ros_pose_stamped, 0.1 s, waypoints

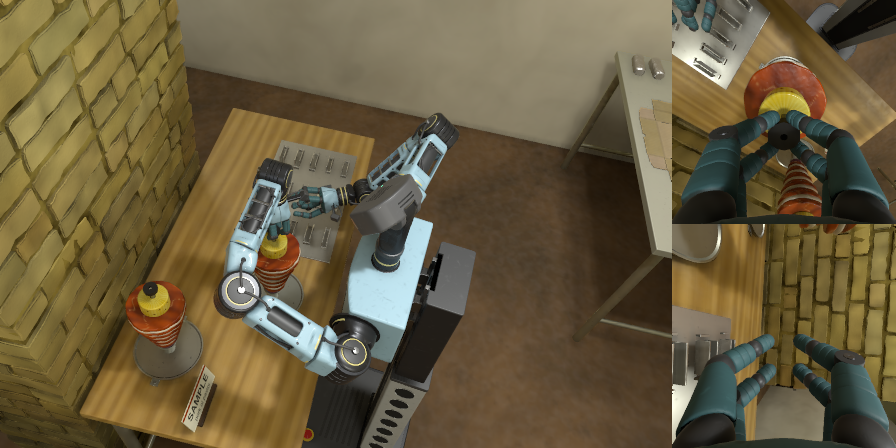R 375 -307 182, 87 46 -18, 16 8 98, 19, tips 19 -18 131, 19 18 131, -19 18 131, -19 -17 131. L 360 -77 340, 1 0 -100, -68 73 -1, 6, tips 19 10 130, 19 -12 131, -19 -13 130, -19 14 130. Base. Camera 41 766 1531, 11 -61 -78, -95 -30 10
right_pose: {position: {x: 0.3754, y: -0.3073, z: 0.1816}, orientation: {x: 0.395, y: 0.658, z: 0.549, w: 0.330}}
right_gripper: {position: 0.0189}
right_thumb: {thumb_x: 0.0186, thumb_y: -0.0176, thumb_z: 0.1312}
right_index: {index_x: 0.0186, index_y: 0.0175, index_z: 0.1312}
right_middle: {middle_x: -0.0186, middle_y: 0.0176, middle_z: 0.1305}
right_ring: {ring_x: -0.0186, ring_y: -0.0172, ring_z: 0.1307}
left_pose: {position: {x: 0.3601, y: -0.0766, z: 0.3403}, orientation: {x: -0.367, y: 0.930, z: -0.003, w: 0.002}}
left_gripper: {position: 0.0055}
left_thumb: {thumb_x: 0.0193, thumb_y: 0.0095, thumb_z: 0.1301}
left_index: {index_x: 0.0186, index_y: -0.0122, index_z: 0.1305}
left_middle: {middle_x: -0.0186, middle_y: -0.0127, middle_z: 0.1298}
left_ring: {ring_x: -0.0186, ring_y: 0.0143, ring_z: 0.1300}
base: {forward: 0.0000, left: 0.0000, turn_left: 0.000}

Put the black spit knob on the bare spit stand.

right_pose: {position: {x: 0.3758, y: -0.3061, z: 0.1817}, orientation: {x: 0.393, y: 0.656, z: 0.552, w: 0.333}}
right_gripper: {position: 0.0185}
right_thumb: {thumb_x: 0.0186, thumb_y: -0.0178, thumb_z: 0.1313}
right_index: {index_x: 0.0186, index_y: 0.0172, index_z: 0.1308}
right_middle: {middle_x: -0.0186, middle_y: 0.0177, middle_z: 0.1305}
right_ring: {ring_x: -0.0186, ring_y: -0.0172, ring_z: 0.1308}
left_pose: {position: {x: 0.3611, y: -0.0764, z: 0.3398}, orientation: {x: 0.008, y: 1.000, z: 0.000, w: 0.002}}
left_gripper: {position: 0.0000}
left_thumb: {thumb_x: 0.0188, thumb_y: 0.0026, thumb_z: 0.1272}
left_index: {index_x: 0.0186, index_y: 0.0027, index_z: 0.1243}
left_middle: {middle_x: -0.0186, middle_y: 0.0014, middle_z: 0.1232}
left_ring: {ring_x: -0.0186, ring_y: -0.0026, ring_z: 0.1224}
base: {forward: 0.0001, left: -0.0001, turn_left: 0.000}
